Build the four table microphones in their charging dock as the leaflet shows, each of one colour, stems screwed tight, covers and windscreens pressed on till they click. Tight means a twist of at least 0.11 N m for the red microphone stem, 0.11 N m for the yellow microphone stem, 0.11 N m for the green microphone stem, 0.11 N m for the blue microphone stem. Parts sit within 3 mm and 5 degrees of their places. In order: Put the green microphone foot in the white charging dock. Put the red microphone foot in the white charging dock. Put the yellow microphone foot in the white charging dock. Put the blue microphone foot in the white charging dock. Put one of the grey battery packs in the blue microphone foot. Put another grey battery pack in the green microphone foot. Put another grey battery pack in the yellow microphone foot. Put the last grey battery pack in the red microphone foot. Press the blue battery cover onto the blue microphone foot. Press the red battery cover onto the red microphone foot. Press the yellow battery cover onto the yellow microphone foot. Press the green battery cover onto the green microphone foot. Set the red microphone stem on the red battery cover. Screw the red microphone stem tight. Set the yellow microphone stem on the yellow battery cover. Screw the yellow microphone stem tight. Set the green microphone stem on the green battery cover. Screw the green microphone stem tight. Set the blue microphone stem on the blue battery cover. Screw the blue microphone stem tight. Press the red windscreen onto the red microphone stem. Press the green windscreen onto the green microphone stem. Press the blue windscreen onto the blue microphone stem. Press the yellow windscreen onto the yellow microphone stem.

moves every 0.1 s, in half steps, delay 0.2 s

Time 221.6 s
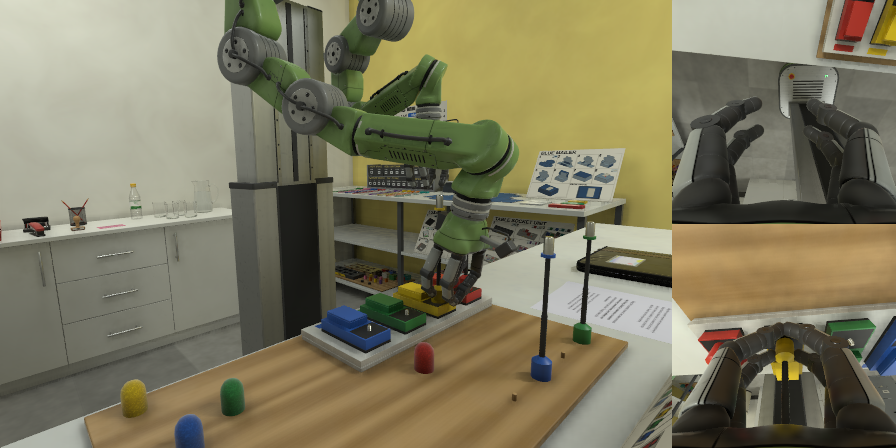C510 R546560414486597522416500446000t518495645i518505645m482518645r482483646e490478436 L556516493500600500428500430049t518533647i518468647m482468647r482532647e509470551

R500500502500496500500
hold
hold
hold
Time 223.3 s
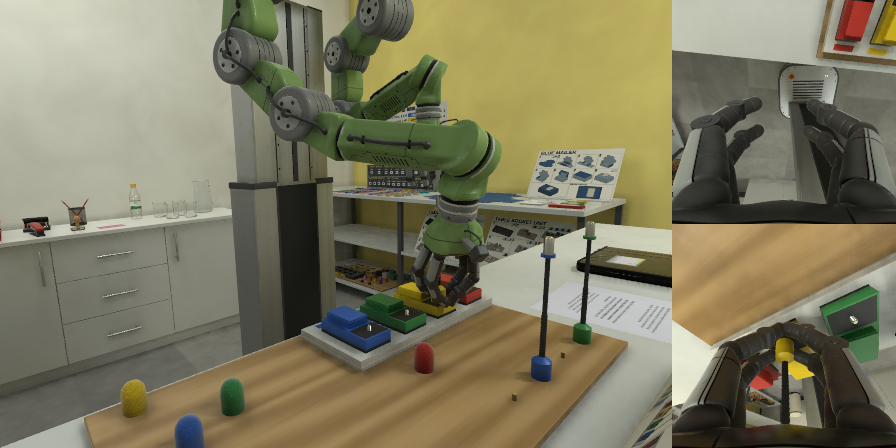C510 R545560414496597526401500486000t518495645i518505645m482518645r482483646e484481437 L556516493500600500428500430049t518533647i518468647m482468647r482532647e509470551

R496498500500516500500
R498498498500508500500
hold
hold
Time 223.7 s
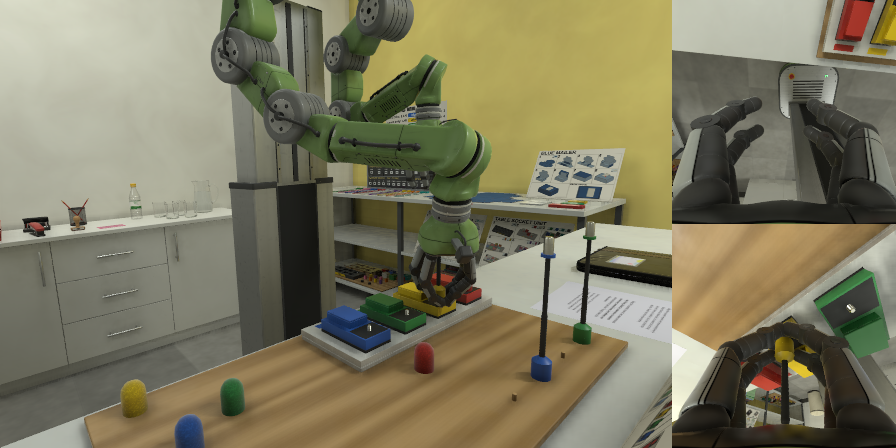C510 R544560414499596526400500497000t518495645i518505645m482517645r482483646e482481438 L556516493500600500428500430049t518533647i518468647m482468647r482532647e509470551

R500496498t500518489i500471482m500469485r500532483
R500492498t500507495i500485491m500480492r500520491
Rt500489500i500508499m500498499r500502498
R500492498t500479502i500521502m500508501r500491501
R500492498m500509501r500490500
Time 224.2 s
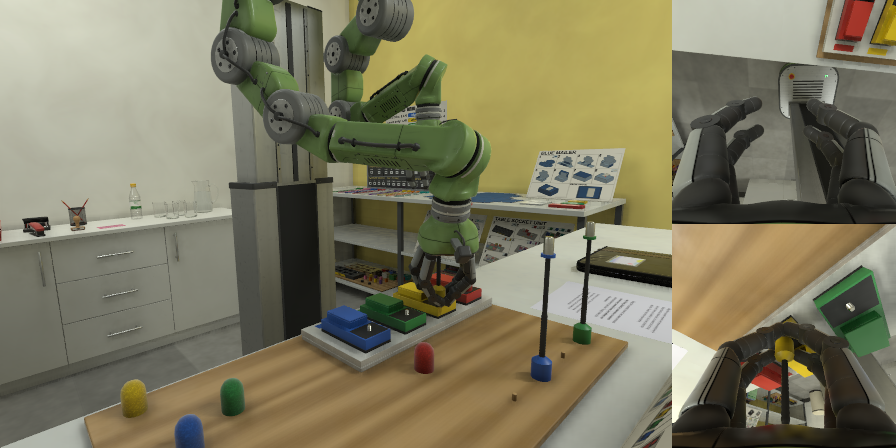C510 R544560414499596526400500497000t518494645i518505645m482518646r482483646e482481438 L556516493500600500428500430049t518533647i518468647m482468647r482532647e509470551

R498490500m500509501r500490501
R498476498m500505500r500495500
R498456496i500503500m500501500r500499500
R500432494
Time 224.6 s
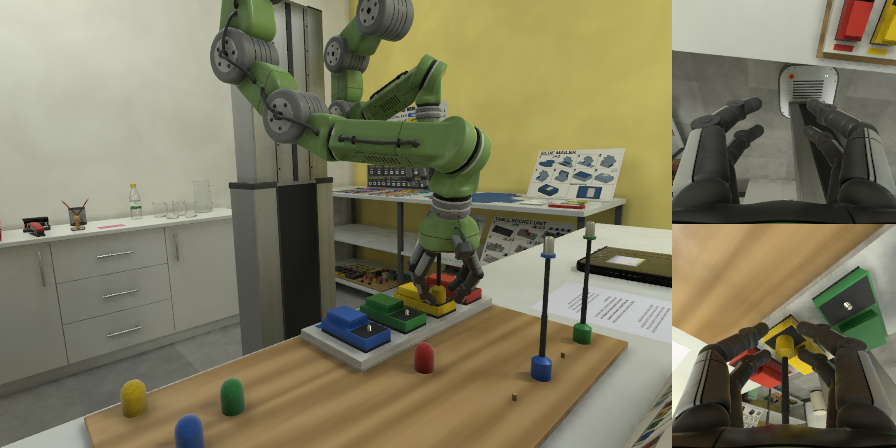C510 R544558414499597526400500498034t518475647i518524647m482527647r482473647e481481438 L556516493500600500428500430049t518533647i518468647m482468647r482532647e509470551

R498414494
R498394496
R498386500498500502500
R500384502488500501500
